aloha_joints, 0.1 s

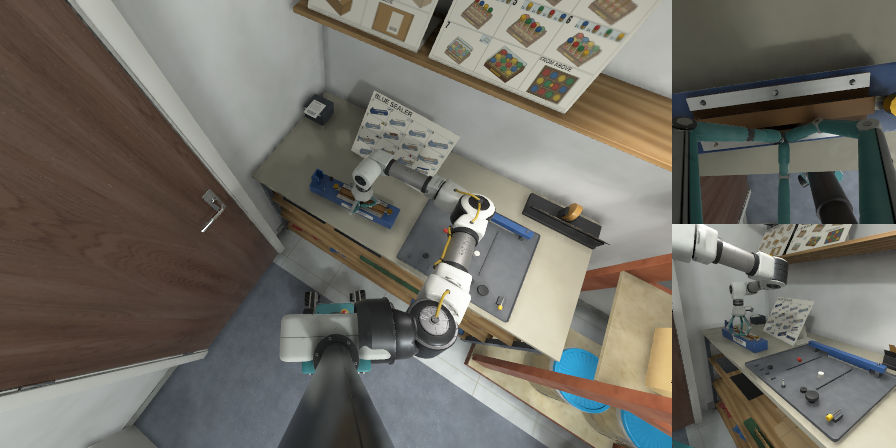R joints 75 38 -89 89 -103 80 29, 528 -121 44, 1 1 -100, -92 -38 -1, 8, tips 0 -11 167, 9 4 168, -8 5 168. Torso joints 404. Base. Camera 45 -9 1103, 36 -1 -93, -3 -100 0
[1.303, 0.667, -1.562, 1.551, -1.798, 1.395, 0.508, 0.04, 0.000, -0.011, 0.167, 0.009, 0.004, 0.168, -0.008, 0.005, 0.168, 0.404, 0.000, 0.000, 0.000]

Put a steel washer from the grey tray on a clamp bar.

[1.303, 0.667, -1.562, 1.551, -1.799, 1.394, 0.508, 0.00, 0.000, -0.010, 0.166, 0.006, 0.003, 0.166, -0.005, 0.003, 0.166, 0.404, 0.000, 0.000, 0.000]
